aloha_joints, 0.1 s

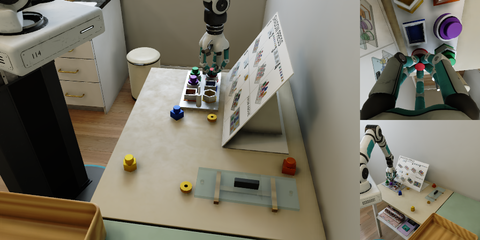R joints -52 55 87 0 38 -86, 430 466 838, 0 0 -100, -74 68 0, 18, tips 0 -17 146, 16 -5 146, 10 14 146, -10 14 146, -17 -5 146. Torso joints 745. Base. Camera 834 -488 1418, -39 68 -62, 87 49 -1
[-0.900, 0.953, 1.519, -0.005, 0.664, -1.494, 0.12, 0.000, -0.017, 0.146, 0.016, -0.005, 0.146, 0.010, 0.014, 0.146, -0.010, 0.014, 0.146, -0.017, -0.005, 0.146, 0.745, 0.000, 0.000, 0.000]

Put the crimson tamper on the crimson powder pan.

[-0.900, 0.951, 1.519, -0.006, 0.665, -1.494, 0.03, 0.000, -0.017, 0.146, 0.015, -0.005, 0.146, 0.010, 0.013, 0.146, -0.010, 0.014, 0.145, -0.016, -0.005, 0.145, 0.745, 0.000, 0.000, 0.000]
